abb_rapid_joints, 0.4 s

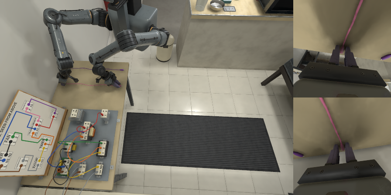R joints 119 28 -137 94 -75 -1 -143, 564 -352 17, 19 -46 -86, 92 38 0, 22. L joints 124 -11 -129 96 -69 44 -66, 393 52 17, -18 42 -89, -92 -39 0, 20. Torso joints 288. Base. Camera 817 518 986, -39 -20 -90, -44 90 -1
T_ROB_R: MoveAbsJ [119.1,27.7,-137.4,94.3,-74.5,-0.8,-143.5], vmax, fine, tool0;
T_ROB_R: g_MoveTo 22.2;
T_ROB_L: MoveAbsJ [124.0,-11.3,-129.3,96.3,-68.9,43.7,-65.6], vmax, fine, tool0;
T_ROB_L: g_MoveTo 19.9;
Set_torso [287.6];
Set_base [0.0,0.0,0.0];

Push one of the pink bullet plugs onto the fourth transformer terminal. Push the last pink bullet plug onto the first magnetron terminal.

T_ROB_R: MoveAbsJ [119.0,27.8,-137.4,94.4,-74.2,-1.1,-143.4], vmax, fine, tool0;
T_ROB_R: g_MoveTo 0.0;
T_ROB_L: MoveAbsJ [124.0,-11.2,-129.3,96.5,-68.8,43.6,-65.5], vmax, fine, tool0;
T_ROB_L: g_MoveTo 0.4;
Set_base [0.0,0.1,0.0];
